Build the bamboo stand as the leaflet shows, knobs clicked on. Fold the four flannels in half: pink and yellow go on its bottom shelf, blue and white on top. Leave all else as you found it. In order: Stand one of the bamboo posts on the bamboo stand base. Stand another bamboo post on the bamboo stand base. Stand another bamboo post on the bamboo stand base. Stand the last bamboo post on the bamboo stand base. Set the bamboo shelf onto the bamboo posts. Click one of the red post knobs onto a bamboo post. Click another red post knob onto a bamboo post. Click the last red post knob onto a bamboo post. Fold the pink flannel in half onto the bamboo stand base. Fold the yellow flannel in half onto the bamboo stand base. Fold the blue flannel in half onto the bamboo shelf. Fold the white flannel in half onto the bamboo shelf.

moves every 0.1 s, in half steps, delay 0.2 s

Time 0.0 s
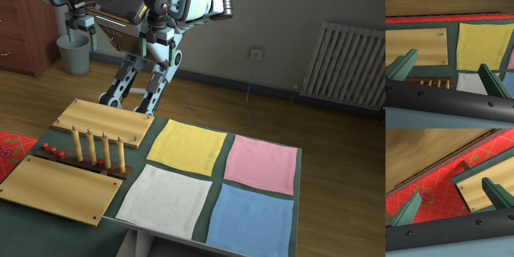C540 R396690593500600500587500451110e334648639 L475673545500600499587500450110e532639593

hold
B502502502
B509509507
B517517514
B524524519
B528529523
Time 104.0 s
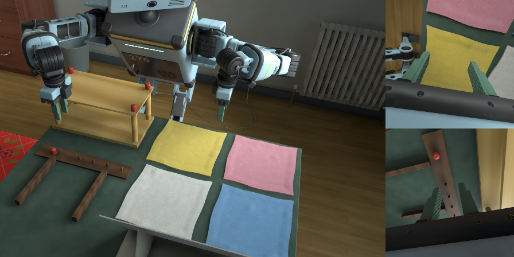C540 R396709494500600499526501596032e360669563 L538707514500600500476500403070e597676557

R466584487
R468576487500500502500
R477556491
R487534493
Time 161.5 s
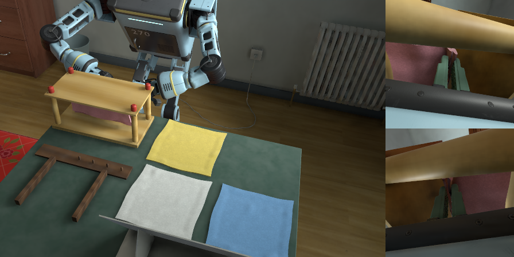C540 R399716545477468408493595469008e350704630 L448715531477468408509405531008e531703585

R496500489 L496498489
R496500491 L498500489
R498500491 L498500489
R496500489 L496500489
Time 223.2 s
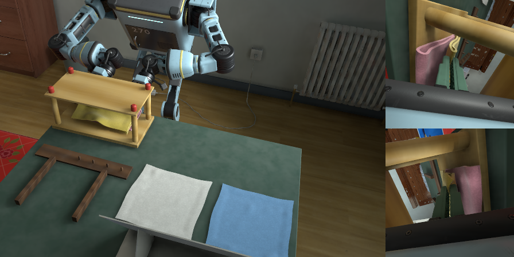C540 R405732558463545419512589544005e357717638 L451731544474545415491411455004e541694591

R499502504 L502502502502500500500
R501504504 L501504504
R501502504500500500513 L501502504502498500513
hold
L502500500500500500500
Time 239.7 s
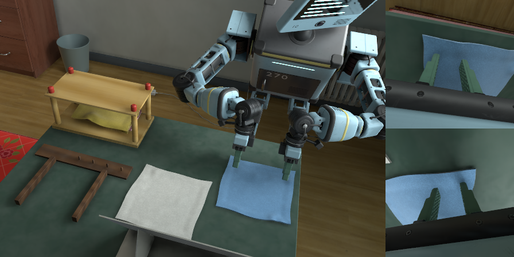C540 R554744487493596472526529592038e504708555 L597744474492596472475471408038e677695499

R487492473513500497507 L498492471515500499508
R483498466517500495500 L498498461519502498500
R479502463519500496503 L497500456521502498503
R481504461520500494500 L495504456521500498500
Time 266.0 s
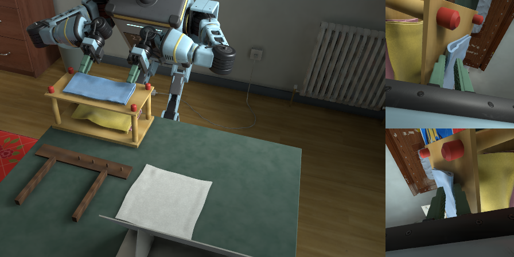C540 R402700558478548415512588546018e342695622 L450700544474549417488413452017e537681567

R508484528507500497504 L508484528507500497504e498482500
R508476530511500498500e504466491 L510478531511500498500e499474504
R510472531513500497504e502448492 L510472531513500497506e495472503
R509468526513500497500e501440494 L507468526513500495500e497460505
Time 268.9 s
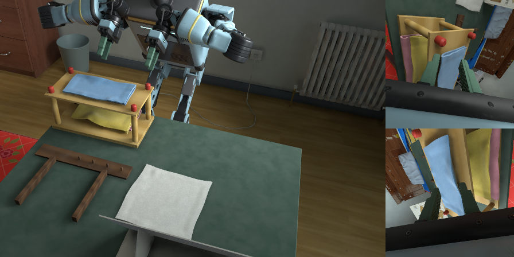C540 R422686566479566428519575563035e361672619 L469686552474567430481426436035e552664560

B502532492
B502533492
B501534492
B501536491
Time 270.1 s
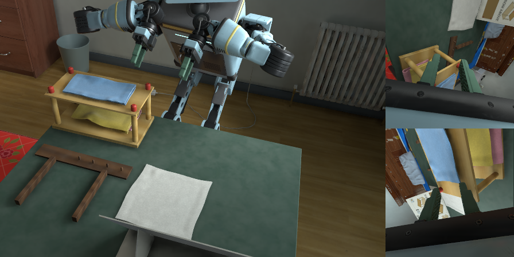C540 R457687555473566430524575561035e400672612 L502687536469567433476426437035e586664537

B502540490
B501540490
B501540490
B502540491
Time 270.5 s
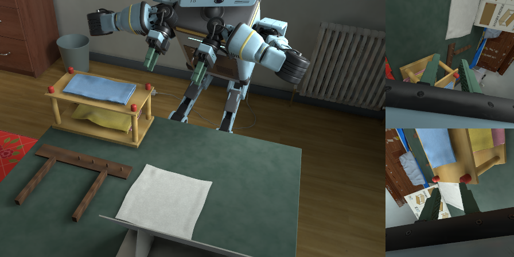C540 R470687550471566431526575561035e415672609 L514687530466567434474426438035e598664528

B502539491
B502538491
B501536490
B501536491
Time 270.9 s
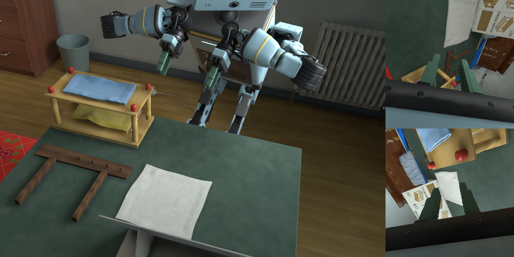C540 R483687543469566432528575560035e429672605 L528687522464567435472426439035e610664519

B501535491
B502534492
B502532492
B501530492
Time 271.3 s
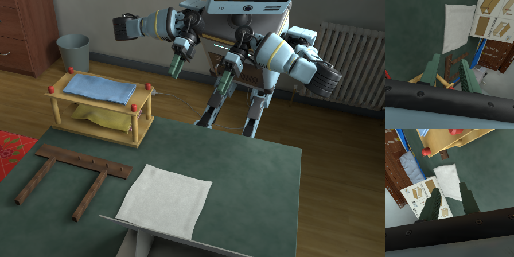C540 R493686539467566432529575559035e441672601 L537686517463567436471426440035e620664511

B501529493
B501528493
B501526494
B501524494
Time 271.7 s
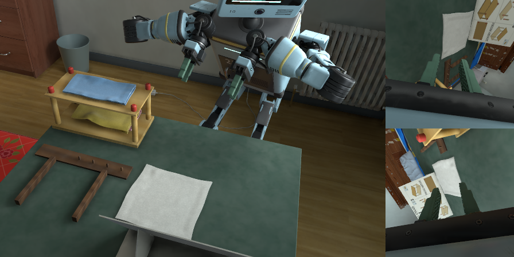C540 R502686535465566433531575558035e451672598 L545686511461567436470426440035e628664503

B501522495
B501520495
B501517495
B500515496
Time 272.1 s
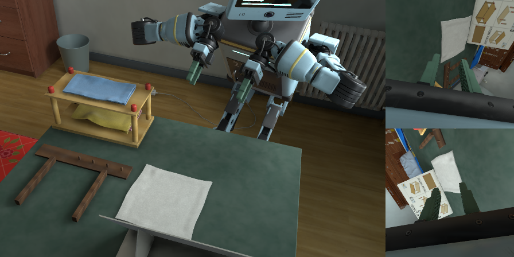C540 R509686531464566434532575558035e459672595 L551687507460567437469426441035e634664498

B500513497
B500511497
B501509498
B501507499
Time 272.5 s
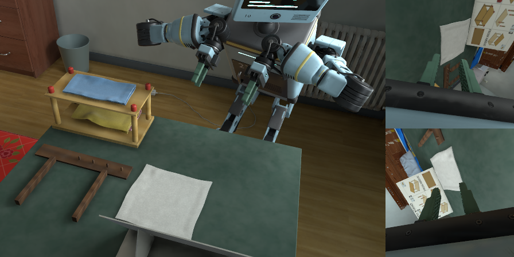C540 R513686529464566434532575557035e464672594 L555686505460567437468426441035e638664494

B500504499
hold
hold
hold
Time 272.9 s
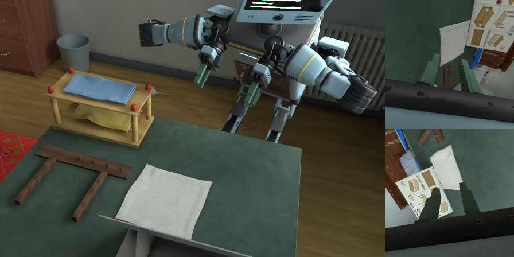C540 R514686528463566434532575557035e465672593 L556686504459567438468426441035e639664493

hold
hold
hold
R496506491502500500500 L495506493502500500500
R488512477504498501500e499494504 L489512483504498499500
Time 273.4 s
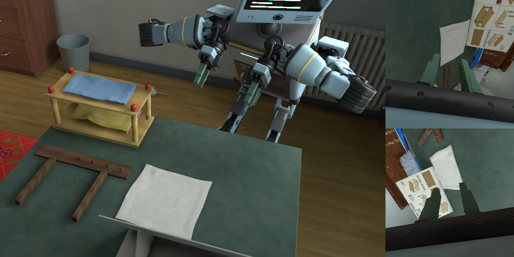C540 R514687528463566434532575557035e465672593 L556687504459567438468426441035e639664493

R480524457508496500500e498480510 L478524467508496500500
R471532443512496500503e502484502 L468532457512496500500
R465538431514496501500e506504489 L464540448514494501500
R463542423516494499500e510516480 L463542443515494499503
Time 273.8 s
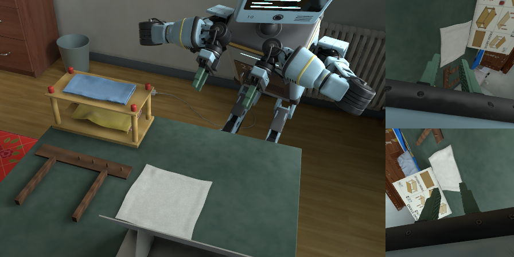C540 R511690521464569437531573561036e465670594 L553690499461570440469429437035e638668492

R463542421516494499500 L461540441515494499500
R463546423516494501500 L461544443515494499500
R463544423516494501500 L459542442514494501500
R463544423516496501503 L459542442514494501500
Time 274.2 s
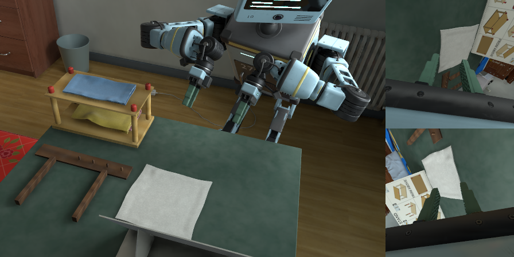C540 R503699505466576445528564571038e469674588 L545699486464577447472437428038e635674492

R463544423514496501500 L459542442514494501500
R465544425514494501500 L461542443514494501500
R465546433515494499500 L462544449515494499500e466516507
R465550442513496499500 L462548455513496499500e463516509
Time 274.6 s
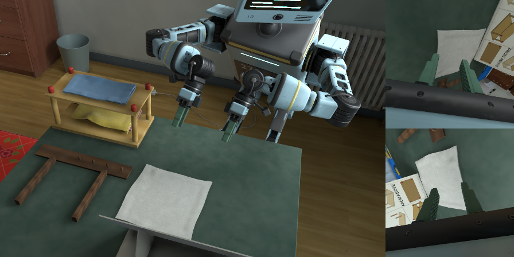C540 R495709488467582453525555579041e476677579 L536709473466582454475445420038e628680492

R467556454513498499500 L465554462511498498500e461522510
R468562467511498498500 L468560469511498498500e459528512
R469564471511500498500 L467560473511500498500e460526514
R470566475511500498500 L468560477511500498500
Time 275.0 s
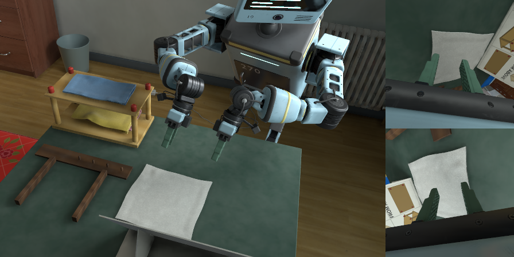C540 R488720476469587462524546585041e485681571 L529720464469587462477454414038e620685495

R476558477509500498500 L472556478509500498500
R477552481507500497500 L475552481508500500500
R485542485505500497500 L481542486506500499500
R490534490504500499500 L488532489
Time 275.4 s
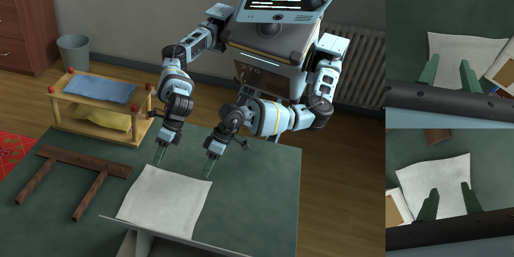C540 R481733471471590468525539589041e494686565 L522733458471590469476461411038e611690498

R493526492 L493524494
R495522495502500500500 L495520495502500500500
R496516497 L497514495
R498510498 L498508498
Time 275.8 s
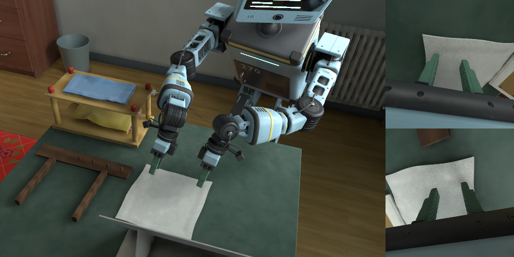C540 R479740469471591471525537590041e501689561 L520741456471591471476464410038e607693501

L498504500
hold
hold
hold
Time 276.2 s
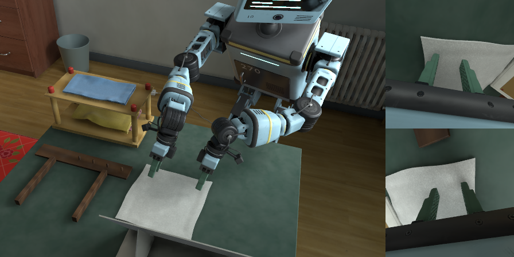C540 R479742468471591471525536590041e503689561 L519742456471591472476465410038e606693501

R500502500
L500502500
R498504500 L500504500
R498504498 L498504498
R498504498 L498504498
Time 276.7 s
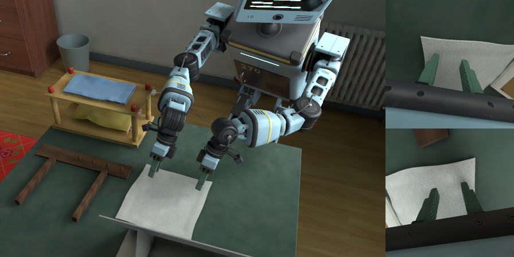C540 R478743468471591471525536590041e503689561 L519743456471591472476464410038e606693501

R498504498 L498504500
L498504500
L498504498
hold
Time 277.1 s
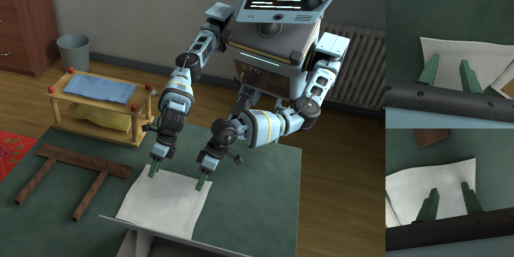C540 R478743468471592471525536590041e505689560 L519743455471591472476464410038e606694501

L498504500
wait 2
R505504505 L503504505
R510504510 L510504512
R513504517 L515504517500500500503
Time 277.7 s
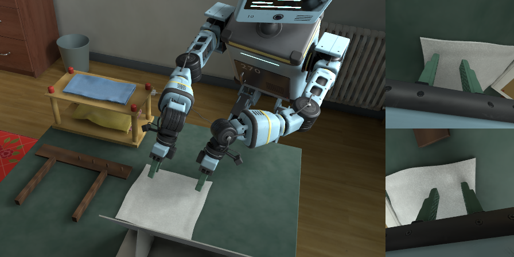C540 R479743468471591471525536590040e503690561 L519743456471591472476464410038e606694501

R518504520 L519504518
R518504520 L520506521
R520504523 L522506523
R521504525 L523506525
